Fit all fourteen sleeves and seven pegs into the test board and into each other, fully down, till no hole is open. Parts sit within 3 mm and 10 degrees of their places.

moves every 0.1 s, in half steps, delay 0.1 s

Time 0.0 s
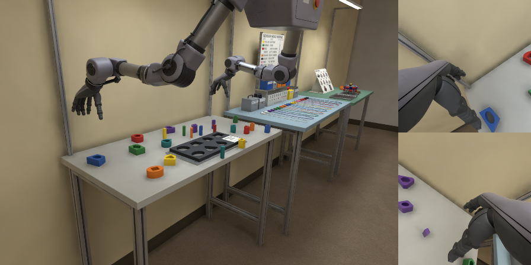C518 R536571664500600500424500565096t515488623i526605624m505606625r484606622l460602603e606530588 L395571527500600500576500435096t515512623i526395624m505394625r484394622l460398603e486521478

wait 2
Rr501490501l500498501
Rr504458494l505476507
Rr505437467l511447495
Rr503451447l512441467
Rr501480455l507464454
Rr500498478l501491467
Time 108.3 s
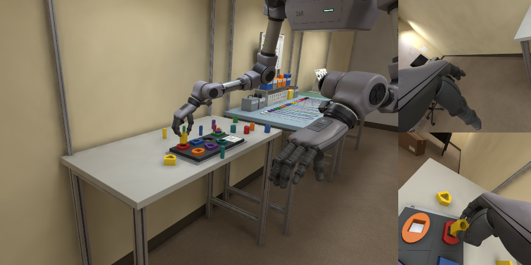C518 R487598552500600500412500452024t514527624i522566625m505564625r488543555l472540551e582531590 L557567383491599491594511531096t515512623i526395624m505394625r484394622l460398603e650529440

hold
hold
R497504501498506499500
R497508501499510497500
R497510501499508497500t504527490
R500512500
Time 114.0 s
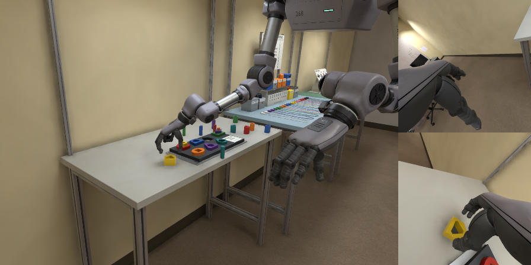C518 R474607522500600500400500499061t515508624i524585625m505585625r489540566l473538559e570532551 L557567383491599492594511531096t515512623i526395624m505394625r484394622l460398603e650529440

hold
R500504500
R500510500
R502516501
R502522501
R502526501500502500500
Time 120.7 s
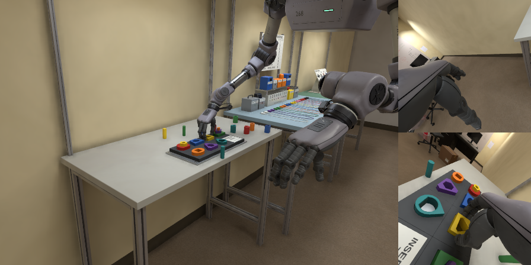C518 R517612587501600499434500425045t515516625i523576625m505576626r488543555l472540551e590511624 L557567383491599492594511531096t515512623i526395624m505394625r484394622l460398603e650529440

R501500503t500500499i500501500m500501500
Ri500501500m500501500
Rt500496500i500505500m500505500r500500501
R500498500t500493500i501509500m500508499r500498505l500499504
R497486501t500495500i501506500m500506499r500499505
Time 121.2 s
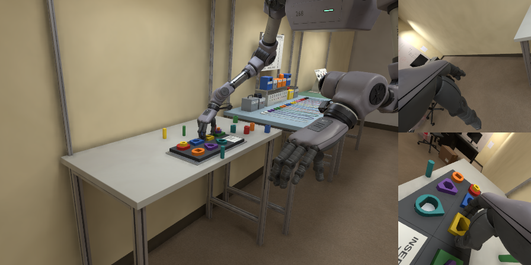C518 R517612588501600499434500425052t515514624i524580625m505580626r488542556l472540551e590511624 L557567383491599492594511531096t515512623i526395624m505394625r484394622l460398603e650529440

R494470504500498500500i500502500m500502500r500499505l500499504
R479454519500496500500i500498500m500499500r500499505l500499504
R462446535497492501500r500499505l500499504
R440456557497488501500i500499500m500499500l500499503
R423470573496486503500l500499502
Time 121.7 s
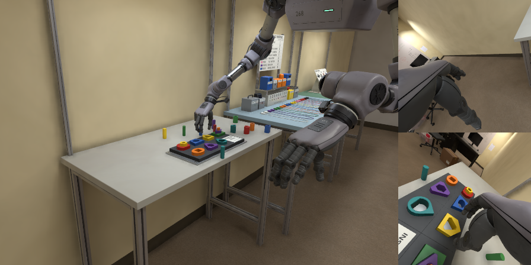C518 R511603592500600498437499422058t515510624i524583625m505584625r489540565l473538558e585504631 L557567383491599492594511531096t515512623i526395624m505394625r484394622l460398603e650529440

R412484581496484503500
R412492581496484503500
R419496571496484504500
R435498557496486504500
R456500538497490501500
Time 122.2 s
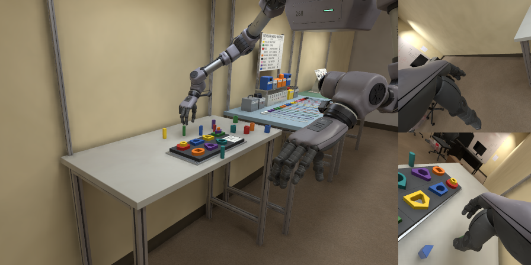C518 R490600612497600495449494414058t515510624i524583625m505583625r489540566l473538560e563498632 L557566384491599491594511531096t515512623i526395624m505394625r484394622l460398603e650529440

R471502526500494500500
R487502513500498500500
hold
hold
hold
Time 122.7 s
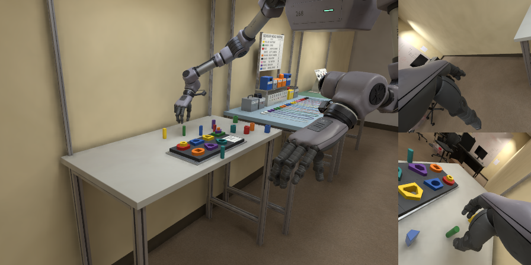C518 R485600616497600493452493412058t515510624i524583625m505583625r489540566l473538560e555502626 L557567384491599492594511531096t515512623i526395624m505394625r484394622l460398603e650529440

hold
R500506500t500504500i500496500m500497500
R500510500t500506500i500495500m500493500
R500518500i500495500m500495500
R500522500t500505500i500495500m500495500
R500526500502498501500i500495500m500496500
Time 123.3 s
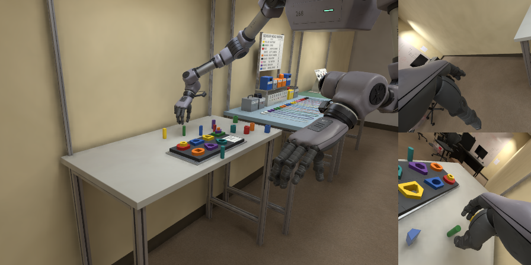C518 R485602616497600493452493413048t515515624i523579625m505578625r489540566l473538560e554503624 L557567383491599492594511531096t515512623i526395624m505394625r484394622l460398603e650529440

R500526500t500504500
R500518500t500502500i500499500m500499500
R501512498t501512499i500494499m500494499r500500499l500500498
R502506501t500501500i500499500m500499500r500500501l500500501
Rt500505500i500497500m500497500r500500499l500500499
